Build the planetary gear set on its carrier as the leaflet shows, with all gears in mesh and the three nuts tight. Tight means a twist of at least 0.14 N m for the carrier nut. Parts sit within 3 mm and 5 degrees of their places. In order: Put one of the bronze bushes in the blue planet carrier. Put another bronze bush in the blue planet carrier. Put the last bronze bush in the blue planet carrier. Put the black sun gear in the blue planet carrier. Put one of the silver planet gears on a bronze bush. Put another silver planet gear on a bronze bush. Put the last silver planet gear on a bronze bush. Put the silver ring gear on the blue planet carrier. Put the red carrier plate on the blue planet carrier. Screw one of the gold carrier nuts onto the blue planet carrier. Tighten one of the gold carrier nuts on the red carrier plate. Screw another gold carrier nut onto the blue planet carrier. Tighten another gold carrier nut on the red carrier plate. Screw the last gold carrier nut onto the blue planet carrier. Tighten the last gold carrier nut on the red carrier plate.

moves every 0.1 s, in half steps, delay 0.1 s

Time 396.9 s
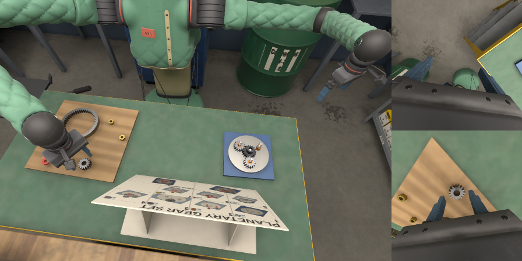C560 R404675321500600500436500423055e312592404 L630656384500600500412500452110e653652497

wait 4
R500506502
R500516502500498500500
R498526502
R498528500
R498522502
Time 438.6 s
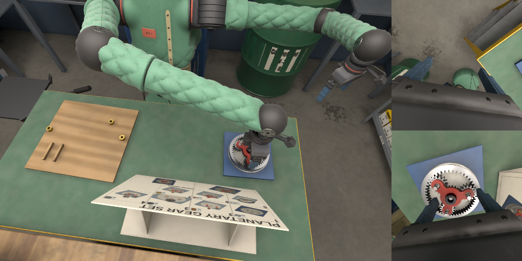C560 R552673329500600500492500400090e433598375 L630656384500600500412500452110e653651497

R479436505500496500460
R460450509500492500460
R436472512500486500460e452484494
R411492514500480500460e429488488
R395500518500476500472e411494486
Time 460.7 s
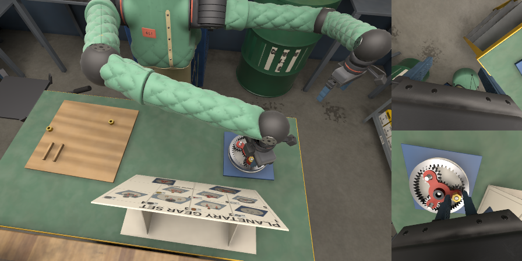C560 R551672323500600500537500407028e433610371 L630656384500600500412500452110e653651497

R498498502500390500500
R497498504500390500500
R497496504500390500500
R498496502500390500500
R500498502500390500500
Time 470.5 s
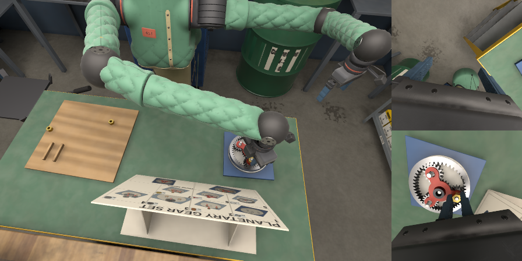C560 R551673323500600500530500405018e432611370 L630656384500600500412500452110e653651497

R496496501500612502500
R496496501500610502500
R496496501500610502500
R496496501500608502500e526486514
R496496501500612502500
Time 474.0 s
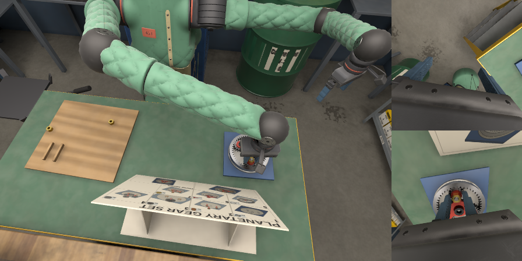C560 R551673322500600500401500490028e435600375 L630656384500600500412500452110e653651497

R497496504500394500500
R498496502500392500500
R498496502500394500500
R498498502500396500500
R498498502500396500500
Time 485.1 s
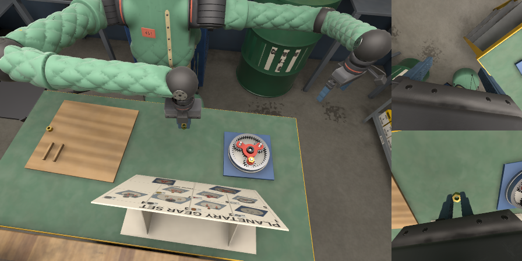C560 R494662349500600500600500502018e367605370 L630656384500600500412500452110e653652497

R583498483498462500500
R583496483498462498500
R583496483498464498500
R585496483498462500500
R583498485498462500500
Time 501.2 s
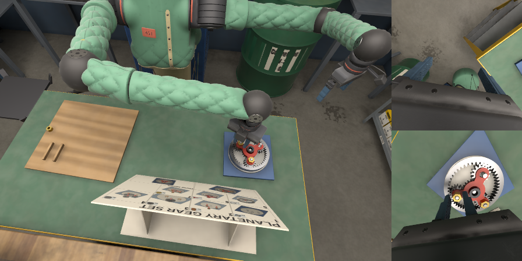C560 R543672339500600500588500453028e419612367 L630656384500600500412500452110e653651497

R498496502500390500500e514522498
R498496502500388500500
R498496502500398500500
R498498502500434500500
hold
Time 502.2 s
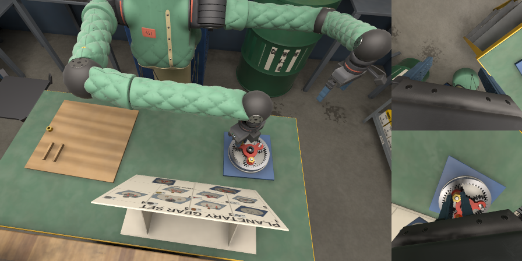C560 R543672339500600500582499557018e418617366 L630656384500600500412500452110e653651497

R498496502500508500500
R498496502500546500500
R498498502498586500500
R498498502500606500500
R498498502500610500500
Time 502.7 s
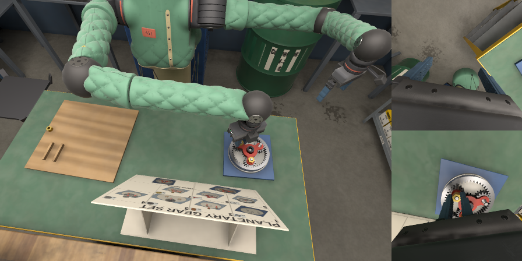C560 R543672339501600500596499528018e418616366 L630656384500600500412500452110e653651497

R498498502500610500500
R498498502500610500500e519484507
R496498501500612500500
R496498501500612500500
R496498501500612502500
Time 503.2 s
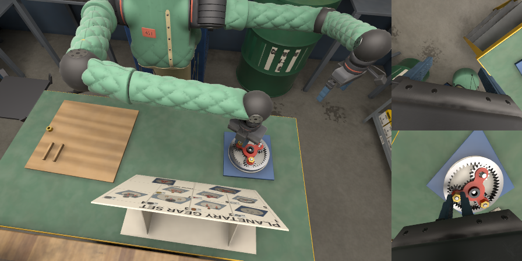C560 R543672339501600500576499435018e419611367 L630656384500600500412500452110e653651497

R496498501500612502500
R498498502500610500500e521476511
R498498502500612500500
R496498501500610500500
R496498501500610502500
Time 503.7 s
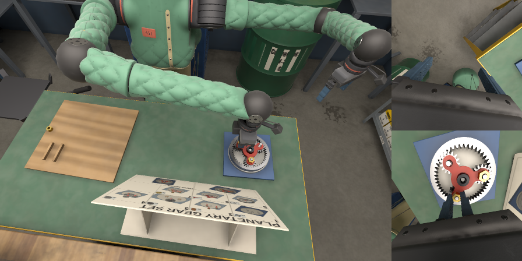C560 R543672339500600500485500401018e420603370 L630656384500600500412500452110e653651497

R496498503500610502500
R497498504500610500500
R497498504500612500500
R497498504500610500500e530472516
R497498504500612500500
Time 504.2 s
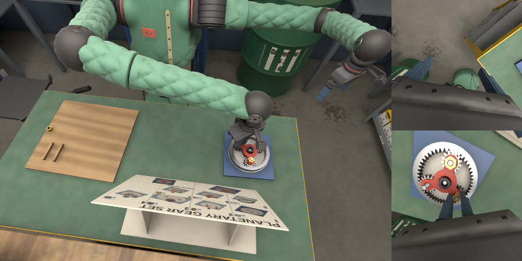C560 R543672339500600500409500460018e422595373 L630656384500600500412500452110e653651497

R497498504500610500500
R497498504500610500500
R497498504500610500500
R497498504500610500500
R498498502500608500500
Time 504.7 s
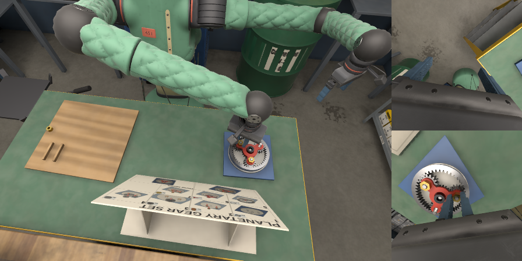C560 R543672339500600500418500557018e425585378 L630656384500600500412500452110e653651497

R498498502502610500500e543472528
R498498502500604500500
R498496502500566502500
hold
R498496502500504500500
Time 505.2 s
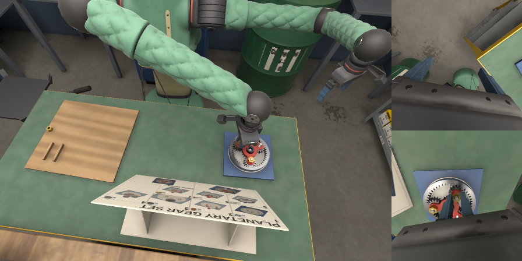C560 R543672339500600500491500600018e431575385 L630656384500600500412500452110e653651497

hold
hold
R498496502500500500510
hold
hold
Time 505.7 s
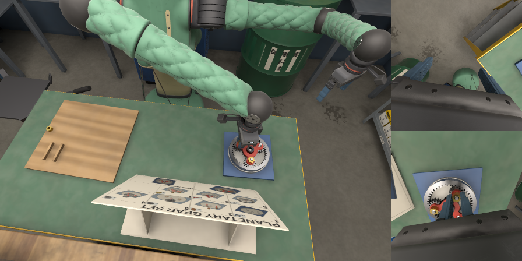C560 R543672339500600500493500600026e431575385 L630656384500600500412500452110e653651497

hold
R497496504500492500500
R497498504500454500500
R498498502500414500500
R498498500500394500500
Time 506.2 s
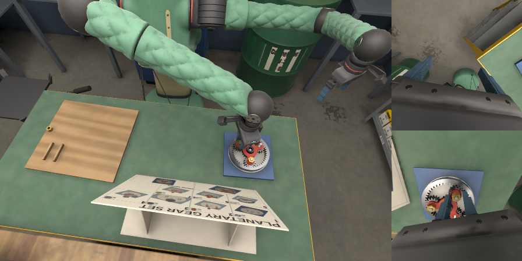C560 R543672339500600500470500596028e430576384 L630656384500600500412500452110e653651497

R498496500500392500500
R498498502500392500500
R499498504500390498500
R497496504500388498500
R498496502500392500500
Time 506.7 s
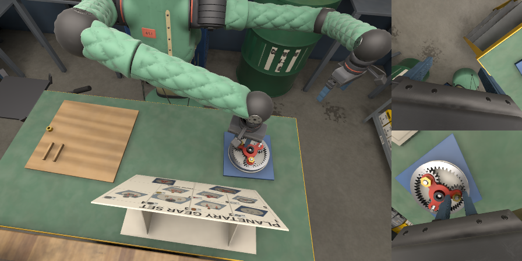C560 R543672339500600501404500526028e425588377 L630656384500600500412500452110e653651497

R498498502498392500500
R499498504498390500500
R497498504500390500500e506542485
R497498504500390500500
R498498502500388500500
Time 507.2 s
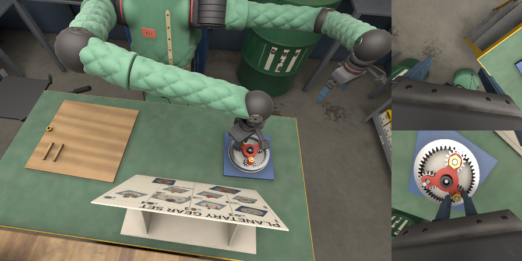C560 R543672339500600500426500433028e421597372 L630656384500600500412500452110e653651497

R498498502500390500500
R498496502500392500500
R498496502500392500500
R498496502500392500500
R497498504500390500500e513532494
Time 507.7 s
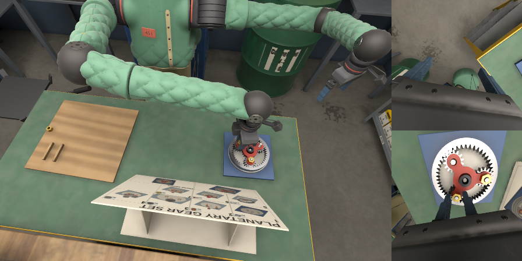C560 R543672339500600500517500401028e419606369 L630656384500600500412500452110e653651497

R497498504500390500500
R500496502500388500500
R498496502500388500500
R498498502500390500500
R498498502500392500500
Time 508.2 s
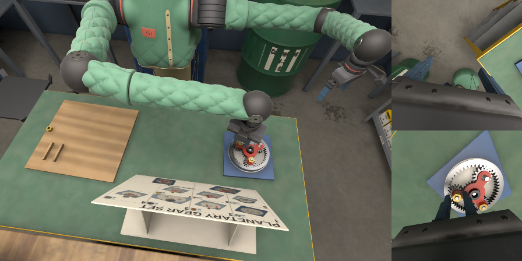C560 R543672339500600500593500462028e419612367 L630656384500600500412500452110e653651497

R499496504500392500500
R497496504500388500500
R498496502500396500500e518520498
R498498502500434500500
R498498502500474500500
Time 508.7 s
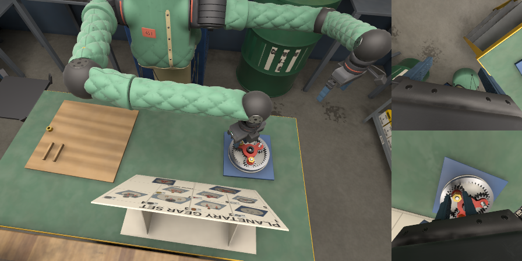C560 R543672339500600500585500553028e418618366 L630656384500600500412500452110e653651497

hold
R498496502500500500472
hold
hold
hold
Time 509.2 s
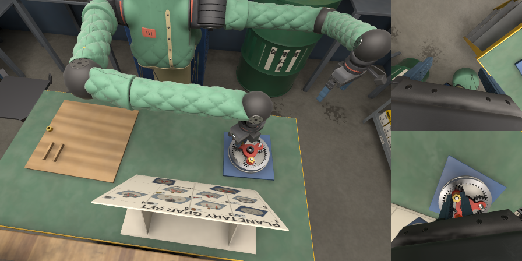C560 R543672339500600500582500557018e418618366 L630656384500600500412500452110e653651497

R498496502500508500500
R498496502500546500500
R498496502500586500500
R498496502500606500500
R498496502500610500500
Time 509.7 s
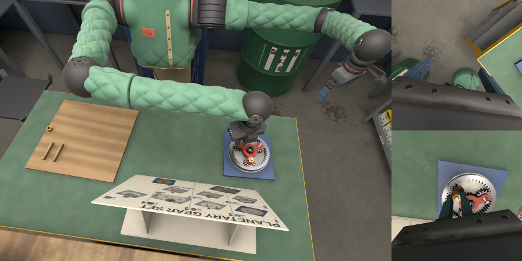C560 R543672339500600500598500519018e418617366 L630656384500600500412500452110e653651497

R498496502500610500500
R498496502500608500500e519484507
R498496502500612500500
R498496502500610500500
R496496501500612502500
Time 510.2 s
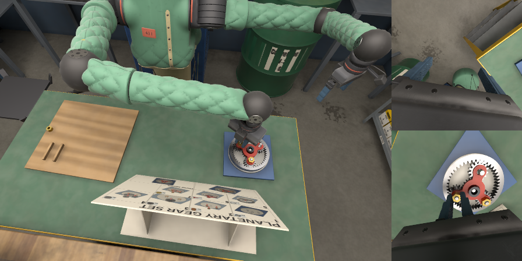C560 R543672339501600500569500427018e419611367 L630656384500600500412500452110e653651497

R496496501500612502500
R498496502500610500500e521480509
R498496502500612500500
R498498502500612500500
R498496502500612502500
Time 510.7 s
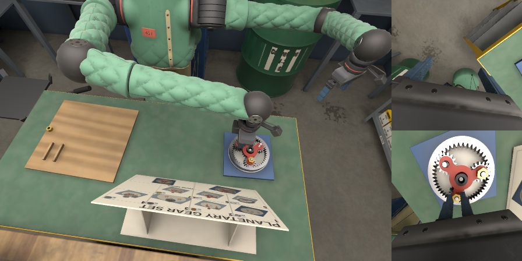C560 R543672339500600500475500403018e420604369 L630656384500600500412500452110e653651497

R498496502500612502500
R497496504500612500500e524474513
R497496504500610500500
R498498502500612500500
R498496502500610500500
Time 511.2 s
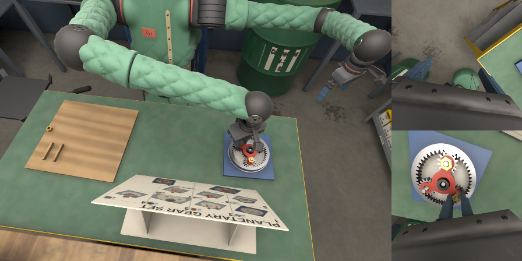C560 R543672339500600500405500469018e422596372 L630656384500600500412500452110e653651497

R498496502500610500500
R498496502500610500500
R498498502500612500500e536470521
R498498502500612500500
R498498502500610502500
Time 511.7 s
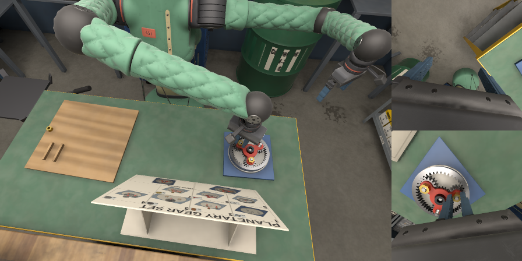C560 R543672339500600500423500564018e425586377 L630656384500600500412500452110e653651497

R498496502500610502500
R498496502500604500500
R498496502500566500500
R498496502500526500500
hold
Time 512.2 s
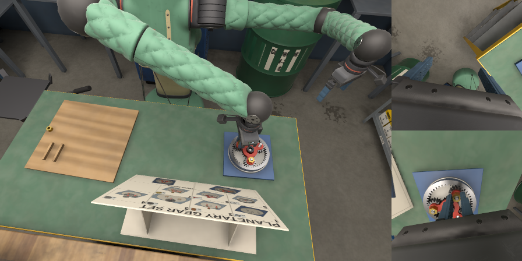C560 R543673339500600500492500600018e430577384 L630656384500600500412500452110e653651497

hold
R498496502500500500510
hold
hold
hold
R497498504500492500500
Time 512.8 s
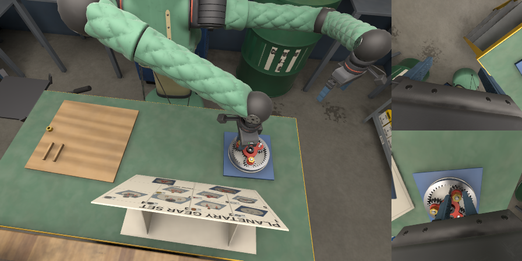C560 R543672339500600500493500600028e430576384 L630656384500600500412500452110e653651497

R497498504500456500500
R498496502500416500500
R498496500500396500500
R498496502500392500500
R497496504500392500500
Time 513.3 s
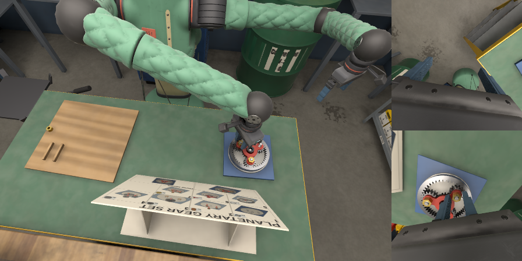C560 R543672339500600501445499584028e427582380 L630656384500600500412500452110e653651497

R498496502498392500500
R498498502498394500500
R497498504500394500500
R499498504500392500500e506546483
R498498502500392500500
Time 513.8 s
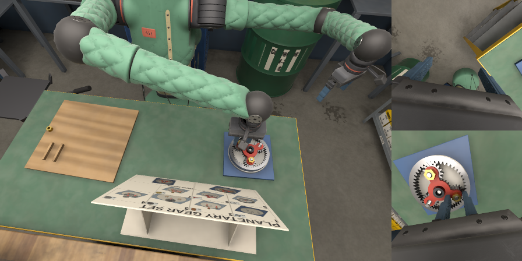C560 R543672339500600500400500502028e423592374 L630656384500600500412500452110e653651497

R498496502500392500500
R498496502500392500500
R498496502500392500500
R498498502500392500500
R498498502500392500500e509536491
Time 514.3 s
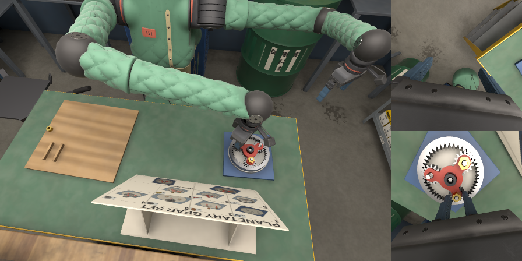C560 R543672339500600500443499418028e421601370 L630656384500600500412500452110e653651497

R497496504500400500500
R497494504500436500500
R499496504500476500500
R498498502
R498498502500500500472
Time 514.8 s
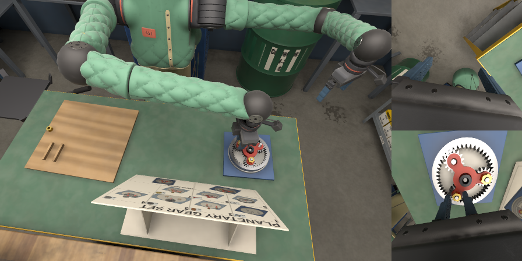C560 R543672339500600500508500400028e420606369 L630656384500600500412500452110e653651497

hold
hold
hold
R498498502500506500500
R498498502500538500500
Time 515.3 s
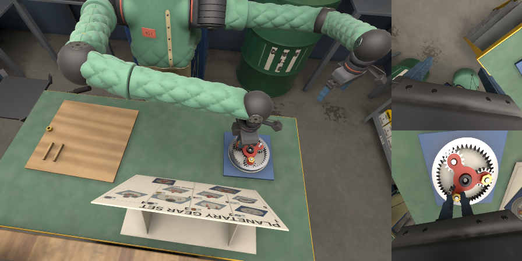C560 R543672339500600500508500400018e420606369 L630656384500600500412500452110e653651497

R500498502500570500500
R500498502500586500500
R500498502500590500500
R498498502500592500500
R498498502500590500500e521482511
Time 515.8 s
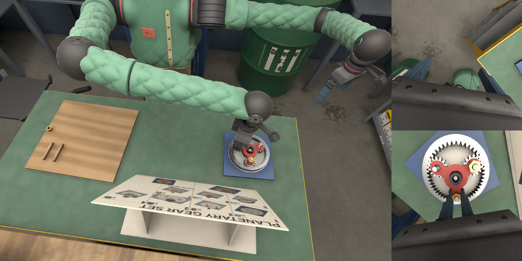C560 R543672339500600500452500412018e421602370 L630656384500600500412500452110e653651497

R498498502500572500500
R498498502498556500500
R498498502498542500500
R498498502500534500500
R498498502500520500500
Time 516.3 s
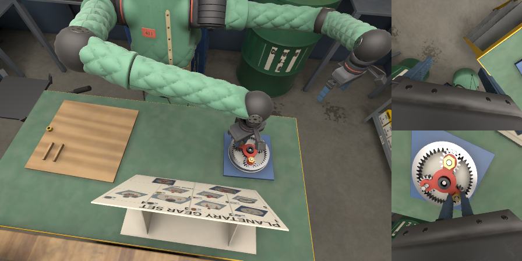C560 R543672339500600500410500456018e422597372 L630656384500600500412500452110e653651497

hold
hold
R498498502500502500510
hold
hold
hold
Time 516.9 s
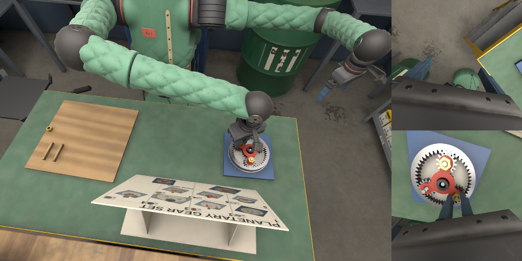C560 R543672339500600500407500463022e422596372 L630656384500600500412500452110e653651497

R498494502
R498484502
R497472504
R489454505
R479444503500496500504
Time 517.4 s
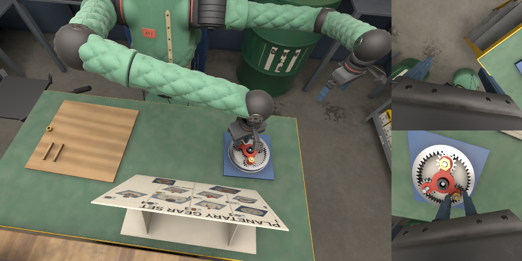C560 R543670339500600500407500463028e422595373 L630656384500600500412500452110e653651497

R453454506500488500500
R430476509500482500500
R408492510500476500500
R393498512500472500500
R387502513500472500500e404504495
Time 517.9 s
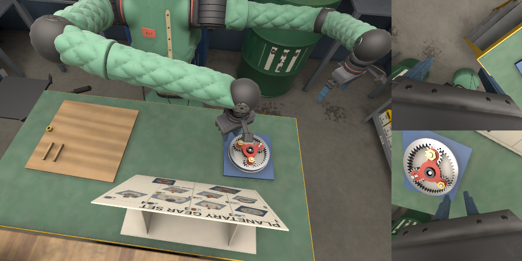C560 R529662340500600500412500452032e407590373 L630656384500600500412500452110e653651497

R389502513500472500500e405506499
R389502515500470500500e405512501
R387502515502470500500e403518503
R387504513502472500500e404518507
R388504511502472502500
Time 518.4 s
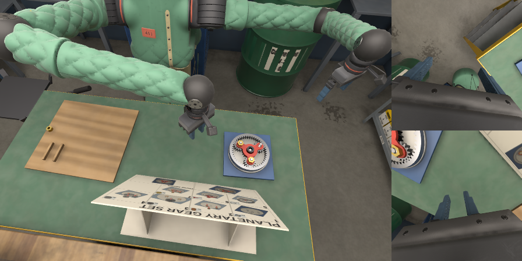C560 R500663343500600499428500431032e377590374 L630656384500600500412500452110e653652497

R387504513500472502500
R389502513500472500500
R389502513500470500500e408520524
R387502513502470500500e407520530
R389500513500472500500
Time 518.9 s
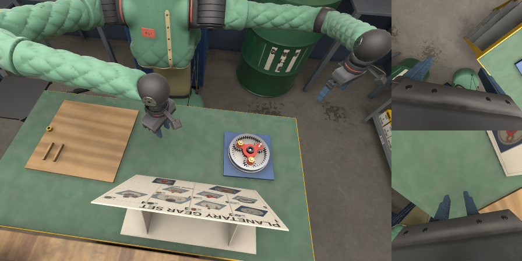C560 R471665346500600499449500414032e349594380 L630656384500600500412500452110e653651497

R387502513500472502500
R385502515500470502500
R389504513502472500500e415524545
R390504511502472500500
R387502513500472500500
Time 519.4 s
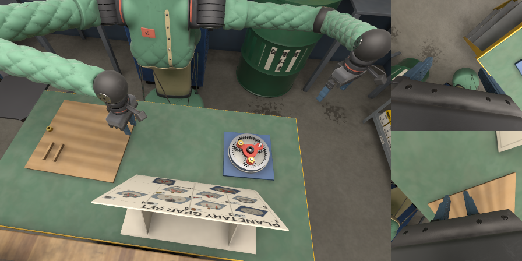C560 R442666349500600500473500404032e323600392 L630656384500600500412500452110e653652497

R387502515500470502500
R389502513500472502500e426528559
R387504513500472500500e427526565
R387502513500470500500e428528569
R387502513500470500500e436530568
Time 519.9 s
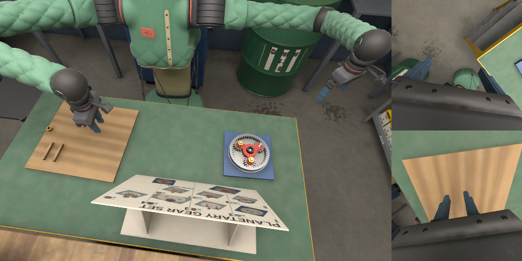C560 R413667352500600499499499400032e299607409 L630656384500600500412500452110e653652497

R387502513502472500500
R389502513502472502500
R389504513500472502500
R389504513500472500500e450528576
R391504514500472500500
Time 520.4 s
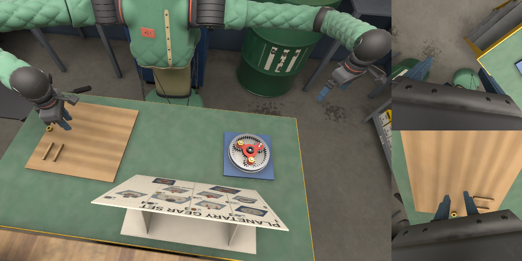C560 R383668354500600500525500403032e282617430 L630656384500600500412500452110e653652497

R404504511500474500500
R422510510500480502500
R451522506500488502500
R473532504500494500500
R490528503
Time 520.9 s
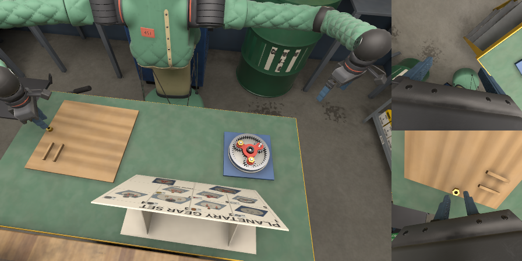C560 R361672357500600500544500410032e272624446 L630656384500600500412500452110e653652497

R496518501
hold
hold
hold
hold
hold
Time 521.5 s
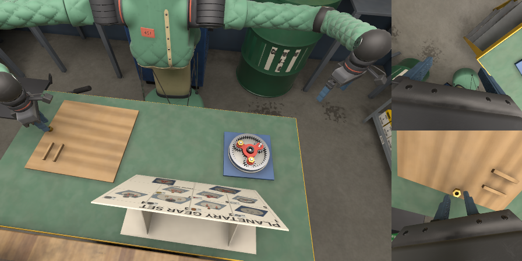C560 R360676357500600500545500411032e272626447 L630656384500600500412500452110e653652497

hold
R500506502
R500514502
R498522502
R498524502e503502492
R498520502e505498491
R498510502
